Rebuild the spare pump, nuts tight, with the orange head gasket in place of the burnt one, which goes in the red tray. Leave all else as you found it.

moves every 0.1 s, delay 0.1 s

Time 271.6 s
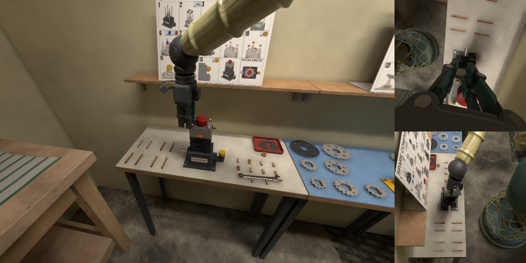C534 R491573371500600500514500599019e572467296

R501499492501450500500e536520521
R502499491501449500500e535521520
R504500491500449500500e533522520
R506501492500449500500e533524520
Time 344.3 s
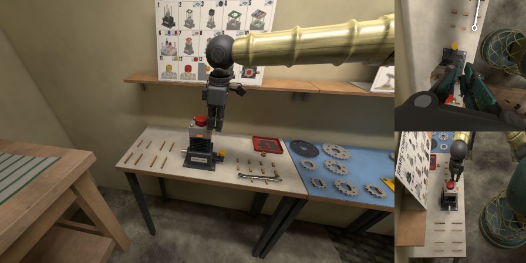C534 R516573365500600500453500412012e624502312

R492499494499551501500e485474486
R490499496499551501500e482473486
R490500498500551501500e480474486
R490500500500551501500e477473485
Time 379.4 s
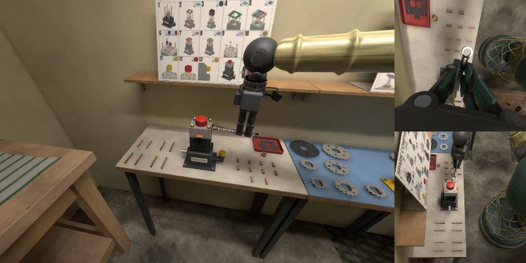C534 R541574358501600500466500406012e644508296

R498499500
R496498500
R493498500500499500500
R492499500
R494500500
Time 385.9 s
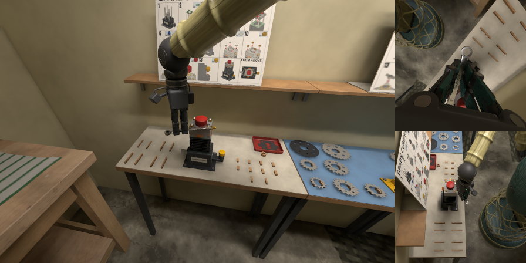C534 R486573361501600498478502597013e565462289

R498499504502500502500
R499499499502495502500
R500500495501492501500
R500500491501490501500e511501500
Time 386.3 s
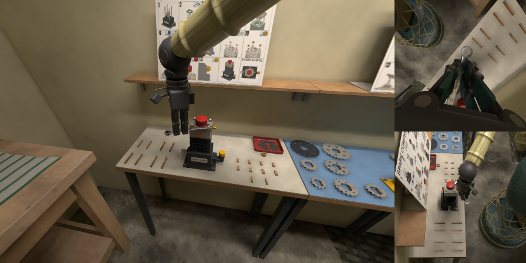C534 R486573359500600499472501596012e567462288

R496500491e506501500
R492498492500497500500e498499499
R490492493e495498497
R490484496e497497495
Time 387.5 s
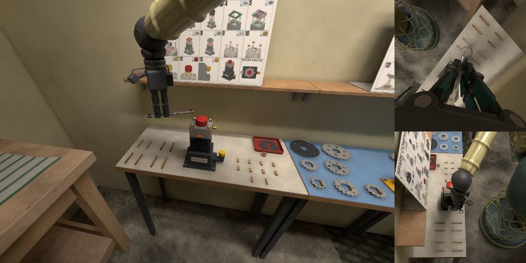C534 R468566374500600499479501598012e551466297

R499522503e495505507
R500518500e497503505
R500510500e498502503
Re499500501
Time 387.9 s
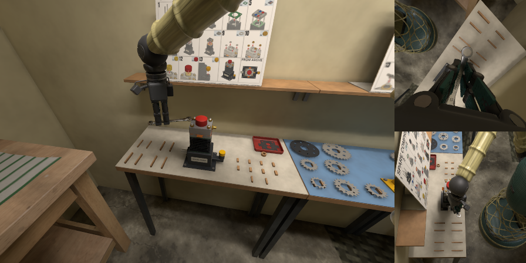C534 R468573375499600500480500598012e550468299

hold
hold
R502501500
R504501502
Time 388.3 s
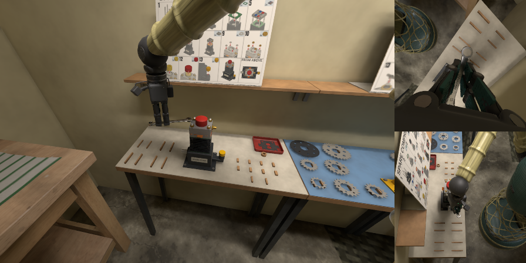C534 R468574375499600500480500598012e550468299

R506500503
R507500503
R505500502
hold
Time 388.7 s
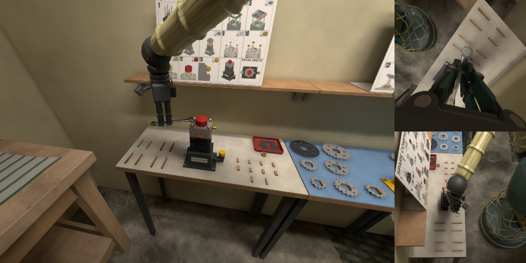C534 R471574376499600500480500598012e551468300

hold
hold
R503500501
R505500502
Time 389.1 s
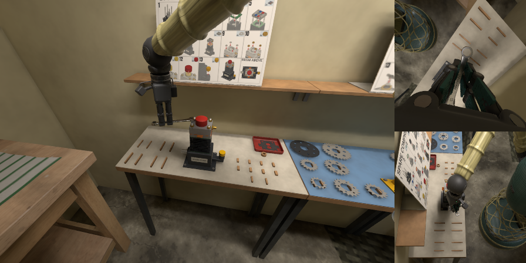C534 R471574376499600500480500598012e552468300

R504499502
R502499503500503500500
R500499514500514500500e490502502
R498500525500526500500e479504504
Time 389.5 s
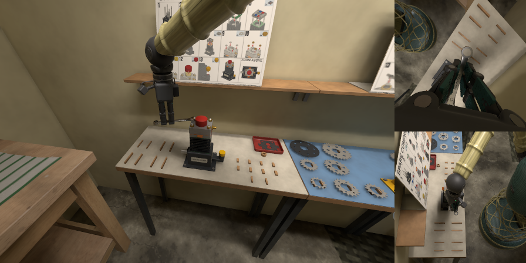C534 R472573379499600500488500599012e551468300

R499500528500530500500e475504503
R502500527501528500500e478502501
R505500523502525500500e481502500
R506500520502521500500e485502499
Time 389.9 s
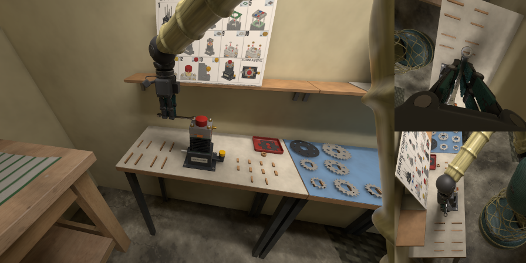C534 R473574390499600499529501596012e542470302

R504500512502513500500e490501499
hold
R499500498501497500500
R497500494501493500500
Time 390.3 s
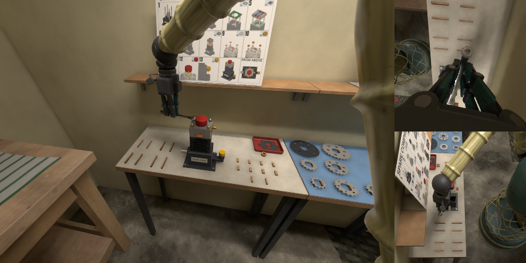C534 R474574392499600500537500593012e540470302

R496500494
R495499497500498500500
R491500499
R487500498499498500500
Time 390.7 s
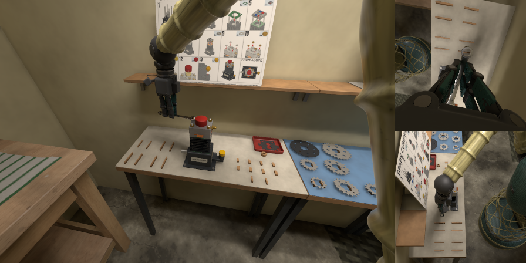C534 R471573391499600501532500595012e539470301

R487500484500486500500
R491499470500473500500e518495496
R498498463500466500500e529494496
R504499463500466500500e533495497
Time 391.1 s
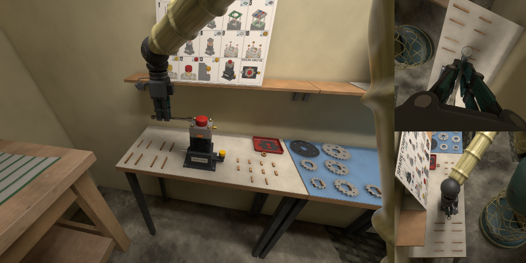C534 R467573381499600500498499600012e545468300

R509500464500466500500e536496497
R513499465499465500500e538498498
R518499467499465499500e541500500
R520500472500468499500e540503501
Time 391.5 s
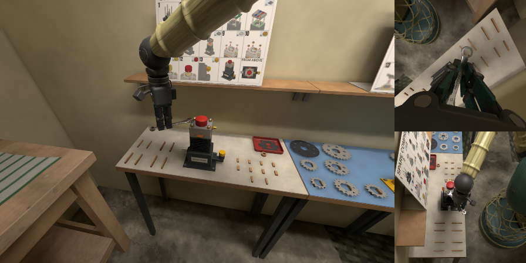C534 R473574365499600500448500586012e561467299

R514500484499480500500e527503501
R506499497e510502502
R503500505e502502504
R504500507e502502503
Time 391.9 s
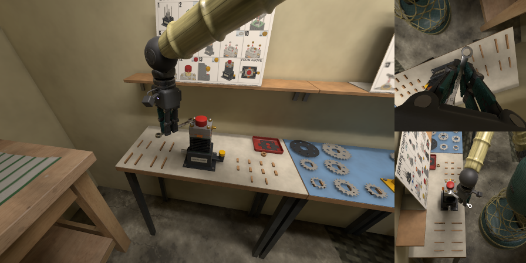C534 R477574362499600499434500575012e569468299

Re501501501
R501500502
hold
hold
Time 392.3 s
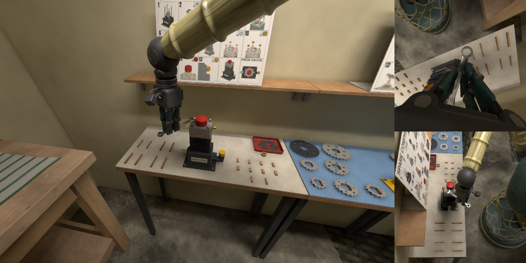C534 R478574363499600499434501575012e569468300

R502499503501500500500
R503499505
R502499504
R500500504500502500500
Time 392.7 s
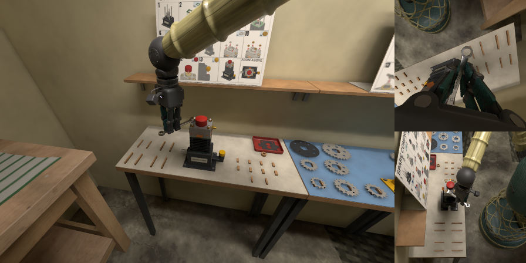C534 R478574365499600499434500575012e569469300

R492500514500516500500e482499502
R484500525500530500500e465498502
R483500531501536499500e459498500
R487500532501535500500
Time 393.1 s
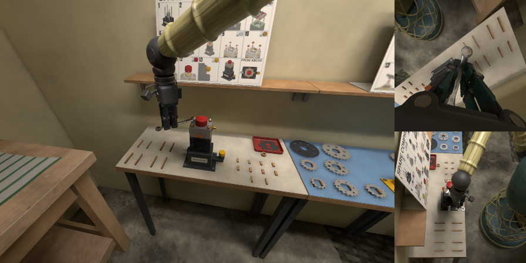C534 R474574373500600498465502594012e558469301

R493500532502533501500
R496500531502532501500
R500500529502529500500e476502500
R503500528502528500500e480503500
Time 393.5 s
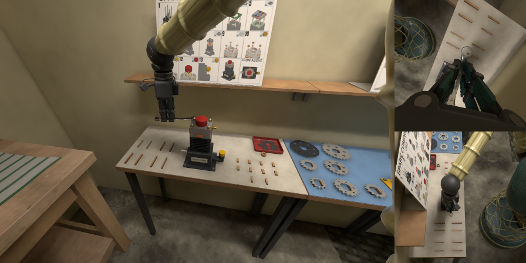C534 R472574385499600498510502600013e545470302

R505500526502526500500e482502499
R506500522502522500500e484501499
R505500515503514500500e490500498
R503500507
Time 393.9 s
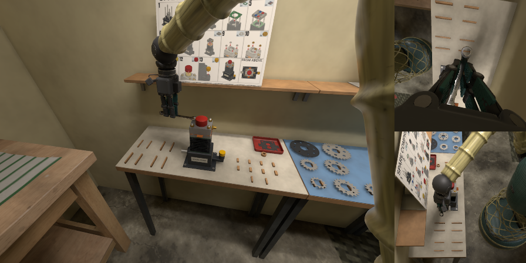C534 R474574393499600499538501593013e540471303

R500500499502498500500
R497500493501493500500
R496500493501493500500
R495499496
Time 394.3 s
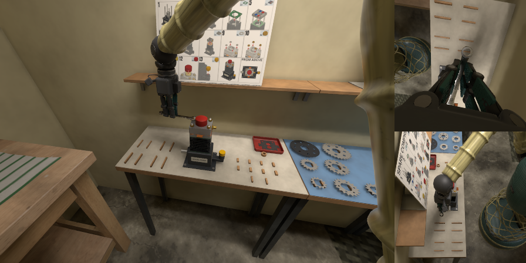C534 R473573391499600501531499595012e540470301

R491500499
R487500498499498499500
R487500484499486499500
R492499470500473500500e520495497
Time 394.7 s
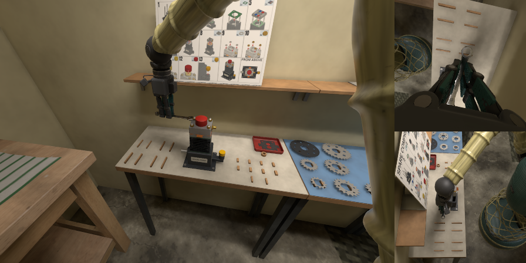C534 R468574388500600500522500598012e539470301

R499498463501467501500e531493496
R505499463500466501500e534495497
R509500464499465500500e536497498
R513499466499465499500e538499499
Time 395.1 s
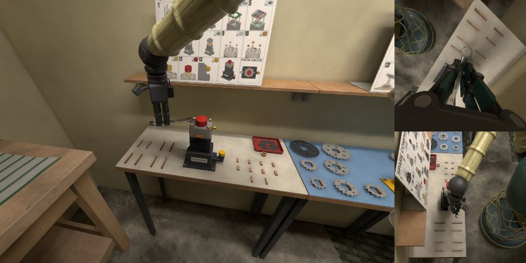C534 R469574372499600500471499596012e553467299

R518499468499466499500e541501500
R520499472499469500500e540503501
R514500484499480500500e527503501
R507500497e510502502
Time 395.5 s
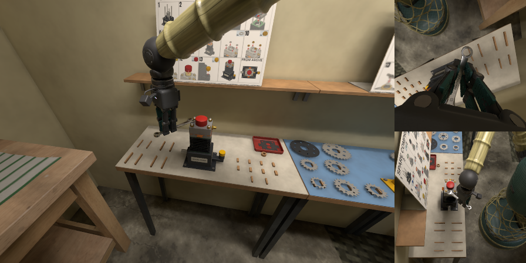C534 R476573361499600500434499575012e568468299

R503500505e502502503
R503500507e502502503
R503500504
hold
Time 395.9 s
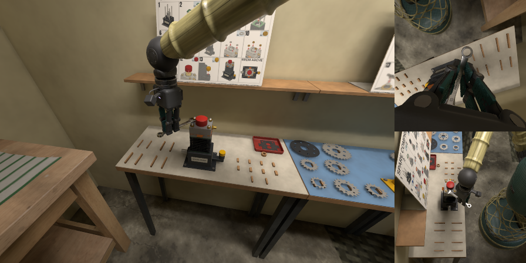C534 R478574363499600499433500574012e569469300

hold
R500499500
hold
R502500503
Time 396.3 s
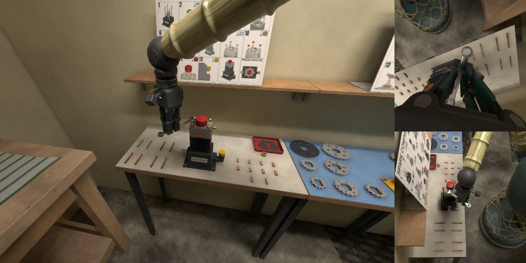C534 R478573363499600499433500574012e569469300

R503500505
R502499504
R500499504501502500500
R492499512501513500500
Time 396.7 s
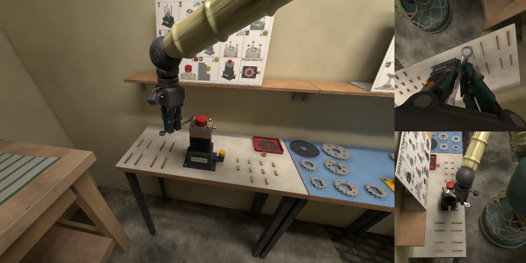C534 R479573365499600499434500575012e569469300

R484500521500525500500e469498502
R483500527501530500500e465498501
R486500528502530500500e468498499
R490500527502528501500e472499499
